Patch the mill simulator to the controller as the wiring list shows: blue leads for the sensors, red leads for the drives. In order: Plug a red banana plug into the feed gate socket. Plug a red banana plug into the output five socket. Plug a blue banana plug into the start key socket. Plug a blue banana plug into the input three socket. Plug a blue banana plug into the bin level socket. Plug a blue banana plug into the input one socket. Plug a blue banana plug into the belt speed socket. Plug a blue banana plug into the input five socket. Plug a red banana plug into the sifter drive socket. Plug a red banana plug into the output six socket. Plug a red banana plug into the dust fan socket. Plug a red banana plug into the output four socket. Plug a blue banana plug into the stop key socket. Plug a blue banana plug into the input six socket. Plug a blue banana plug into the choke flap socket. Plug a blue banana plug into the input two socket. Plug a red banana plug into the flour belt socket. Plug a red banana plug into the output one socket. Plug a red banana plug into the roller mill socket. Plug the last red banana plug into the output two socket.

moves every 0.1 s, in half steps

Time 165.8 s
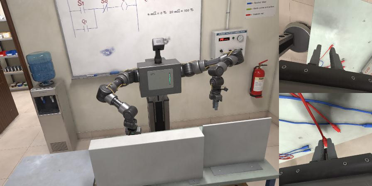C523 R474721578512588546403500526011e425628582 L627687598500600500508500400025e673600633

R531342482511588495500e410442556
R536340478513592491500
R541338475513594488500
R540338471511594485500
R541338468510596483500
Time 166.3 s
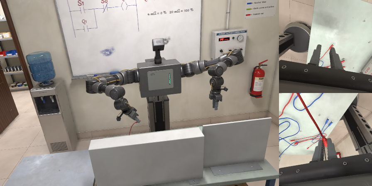C523 R483682573549583529449501586011e404618597 L627687598500600500508500400025e673600633

R540340466507596480500e438480565
R540338463505594476500e451474558
R537338463500592476500e467464549
R533340464498590477500
R530338463495588479500
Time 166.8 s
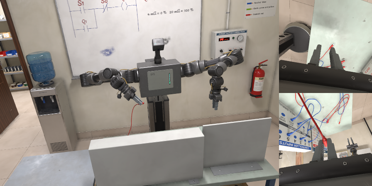C523 R492643564568571482525501597011e394610610 L627687598500600500508500400025e673600633

R526338464492584479500
R525342467490578483500e549392499
R525340470488570484500e567376501
R527340473487558489500e579362514
R536340478489536491500e578378522
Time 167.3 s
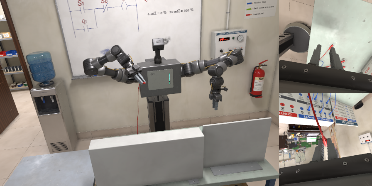C523 R498604556552558438577500564011e406584611 L627687598500600500508500400025e673600633

R548348485491512494500e572400524
R567362491495498496500e579410524
R590386494496496498500e593416516
R613450499e600440494
R623520502499502498500e590472471
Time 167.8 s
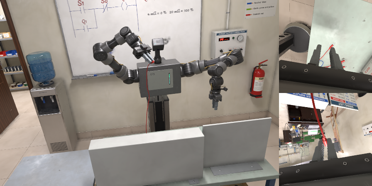C523 R516574554551554433580500561011e428562615 L627687598500600500508500400025e673600633

R590592494501504502500e557508456
R539634486504506502500e522532449
R482652479508510504500e489550451
R445654476511514505500e475554456
R428650476513518508500e467556465
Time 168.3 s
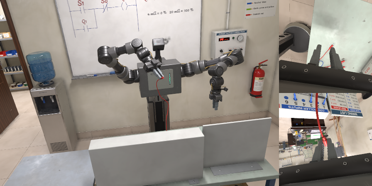C523 R524604550545558432584500555011e433569604 L627687598500600500508500400025e673600633

R422644475514520509500e466556468
R420640475517520510500e467558472
R412638475517522510500e464560474
R406636477519522509500e464562477
R402634477518524507500e462566478
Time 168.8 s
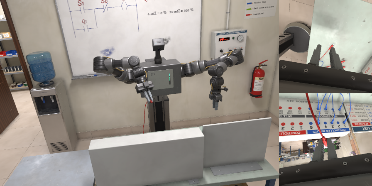C523 R504639544528570434592500539011e424584597 L628687598500600500508500400025e673600633

R403632479519524506500e460568482
R404632481519524506500e461572487
R406630480519522506500e459576491
R406630477516520505500e459578495
R406628472515520504500e459584498
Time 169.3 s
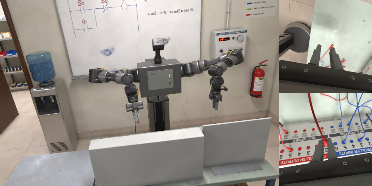C523 R480671539513581442598500521011e414602594 L627687598500600500508500400025e673600633

R405630465515518504500e463590500
R411624453514516502500
R419622440511514502500
R431614419506510501500
R447600403503506500500
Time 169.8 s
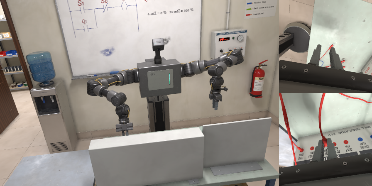C523 R459702526504587451600500508011e408623593 L627687598500600500508500400025e673600633

R466576396e538548470
R486548406e548528465
R500518438
hold
R505494496
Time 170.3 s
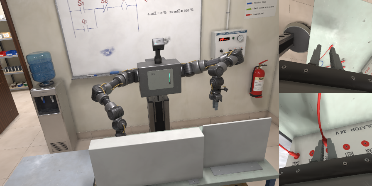C523 R454714508503587451600500507011e416630587 L628687598500600500508500400025e673600633

hold
hold
hold
R502498496
R501498492
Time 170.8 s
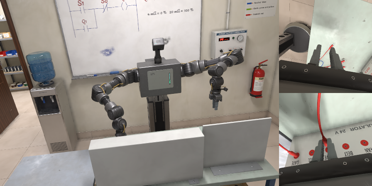C523 R455714508503587451600500507011e416630587 L627687598500600500508500400025e673600633

R500498490
R501500487500502500500
R501500487
R501500487
R502500489
